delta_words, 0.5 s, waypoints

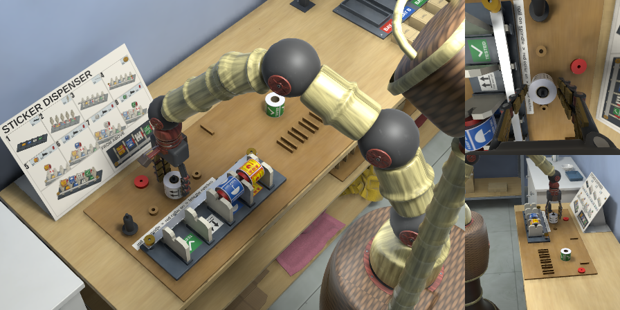R -163 1425 1027, 0 100 0, -73 0 69, 70. Base. Camera 1492, 0 79 62, 100 1 0

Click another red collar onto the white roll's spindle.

R left 5 up 40 away 2
